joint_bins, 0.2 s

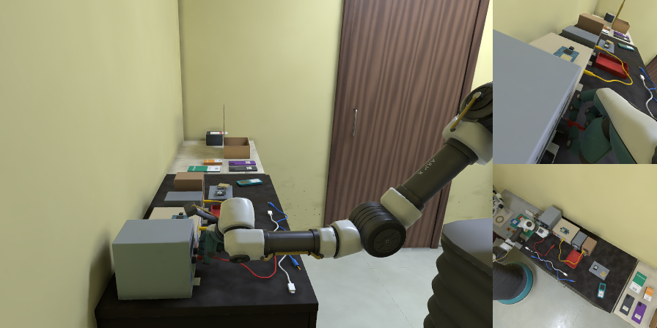R joints 34 5 58 -35 -78 104, 589 -389 34, 34 -4 -94, -10 -99 0, 0, tips 17 35 106, 25 55 110, 7 45 63, -10 43 56, -22 42 51. Torso joints 456. Base. Camera 624 378 538, -18 -94 -30, -98 18 1

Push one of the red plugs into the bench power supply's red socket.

128 128 127 128 132 132 0 129 131 125 129 124 124 128 128 128 128 128 128 128 128 128 128 128 128 128
